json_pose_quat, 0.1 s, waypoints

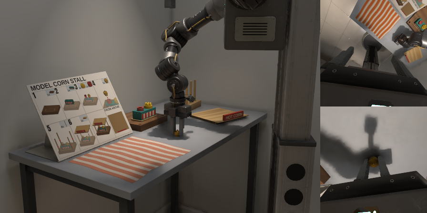R 315 -219 21, 0 0 -100, -91 42 0, 26. L 312 57 545, 0 0 -100, 0 -100 0, 110. Base. Camera 144 1375 519, 15 -96 -23, -99 -15 0
{"right": {"position": [0.315, -0.219, 0.021], "rotation": [0.000, -0.538, 0.843, 0.001], "gripper": 0.026}, "left": {"position": [0.312, 0.057, 0.545], "rotation": [0.000, -1.000, 0.000, 0.000], "gripper": 0.110}, "base": [0.000, 0.000, 0.000]}

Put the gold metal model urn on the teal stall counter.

{"right": {"position": [0.320, -0.223, 0.031], "rotation": [-0.002, -0.537, 0.843, 0.003], "gripper": 0.016}, "base": [0.000, 0.000, -0.001]}
